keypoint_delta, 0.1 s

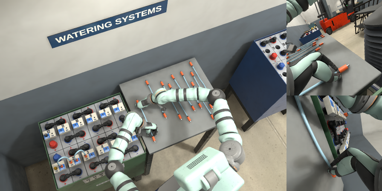R 8 1522 686, -22 90 39, -91 -4 -41, 0, tips 12 31 105, 14 47 107, 6 37 62. L 84 1532 501, 11 93 -34, -93 -3 -38, 4, tips 13 -27 105, 13 -51 105, 6 -37 62. Base. Camera 2394, 2 90 44, 100 -2 0

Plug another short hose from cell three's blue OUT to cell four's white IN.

R499499500500499500500500500t502513496i502487495m500500497 L499504500496500498504501502t499500500i498494501m500500499 B500500500
